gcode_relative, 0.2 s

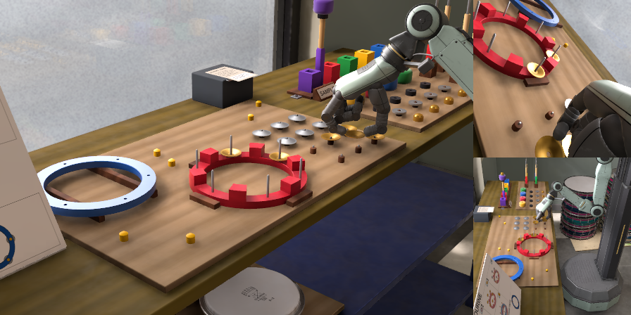R 458 27 829, 0 0 -100, 85 53 0, 19, tips 23 29 129, 23 82 130, 8 53 81, -13 48 73. Camera -97 1175 1320, 55 -74 -40, -80 -60 1

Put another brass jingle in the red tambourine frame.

G91 G1 X23.3 Y37.0 Z10.4 A0.0 B-0.1 C0.6 S15.3
